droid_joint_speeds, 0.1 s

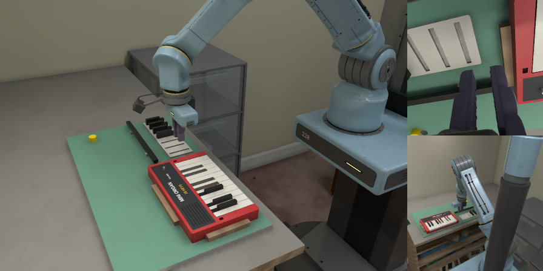R joints -9 43 -30 103 19 49 128, 565 -103 77, 0 1 -100, -1 100 1, 14. Torso joints 525. Base. Camera 855 626 514, -39 -78 -49, -90 44 0

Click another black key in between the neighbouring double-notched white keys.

[0.44, 0.13, -0.01, -0.26, -0.10, 0.16, -0.36, 0.80, 0.000, 0.000, 0.000, 0.00]
